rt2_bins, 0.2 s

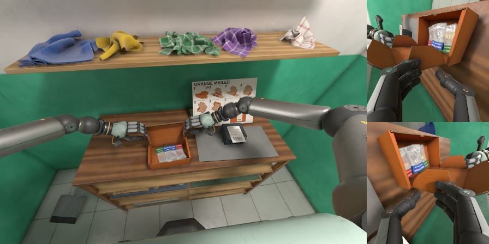R 579 -94 943, 6 82 -57, 5 57 82, 27, tips 0 -25 145, 23 23 146, 0 20 146, -23 23 147. L 571 153 950, 12 -82 -56, -8 55 -83, 28, tips 0 25 145, 23 -22 146, 0 -21 146, -23 -23 147. Base. Head -7 48. Camera 134 -9 1509, 66 -8 -74, -12 -99 0

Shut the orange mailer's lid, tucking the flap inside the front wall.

0 128 128 128 128 128 128 190 128 128 128 128 128 128 128 129 128 128 128 128 129 127 128 128 128 128 190 128 128 128 128 128 128 128 127 128 128 128 128 128 128 128 128 128
